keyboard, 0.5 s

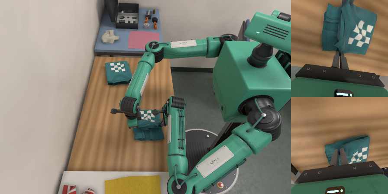R -12 929 585, 13 98 11, -8 -10 99, 7. L 147 929 601, -18 98 10, -7 -11 99, 4. Base. Camera 999, 4 76 65, 100 -5 0

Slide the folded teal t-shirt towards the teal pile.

R> r5 w3 x1 L> r4 w2 k1 x4
